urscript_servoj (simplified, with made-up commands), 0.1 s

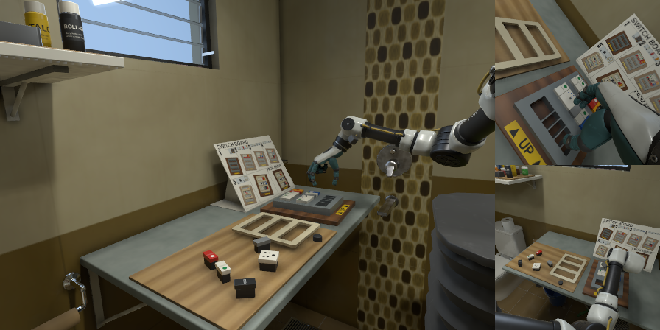R joints 19 57 84 70 -71 -26, 487 -524 116, 0 0 -100, 94 34 0, 58, tips 15 10 125, 24 83 125, 7 84 125, -10 40 66, -21 39 59. Torso joints 365. Base. Camera 195 555 393, 49 -85 -18, -87 -50 -4
servoj([0.3345, 0.9871, 1.4657, 1.2288, -1.2334, -0.4507])
rq_move(101)
set_thumb([0.015, 0.010, 0.125])
set_index([0.024, 0.083, 0.125])
set_middle([0.007, 0.084, 0.125])
set_ring([-0.010, 0.040, 0.066])
set_little([-0.021, 0.039, 0.059])
set_torso([0.365])
set_base([0.000, 0.000, 0.0000])

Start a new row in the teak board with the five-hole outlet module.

servoj([0.3177, 0.9927, 1.5281, 1.3704, -1.3189, -0.6508])
set_index([0.024, 0.082, 0.126])
set_middle([0.007, 0.085, 0.125])
set_base([0.000, 0.000, -0.0002])
